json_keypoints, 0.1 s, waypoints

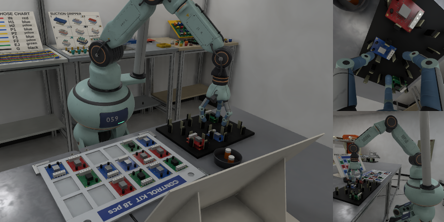R 438 258 73, 1 1 -100, -100 -5 -1, 73, tips 0 -44 147, 38 22 147, -39 22 147. Base. Camera 1119 -484 528, -74 54 -40, 57 82 5
{"arm": {"points": [436.9, 257.0, 193.4, 484.4, 260.1, 73.8, 391.6, 255.2, 73.0], "thumb": [0.0, -44.2, 146.7], "index": [38.4, 22.1, 146.8], "middle": [-38.8, 22.5, 146.7]}, "base": [0.0, 0.0, 0.000]}

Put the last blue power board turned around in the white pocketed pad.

{"arm": {"points": [436.4, 256.2, 193.0, 483.8, 259.4, 73.5, 391.2, 254.6, 72.6], "thumb": [0.0, -43.6, 146.8], "index": [38.1, 21.8, 146.8], "middle": [-39.7, 23.2, 146.4]}, "base": [-0.4, 0.1, 0.000]}
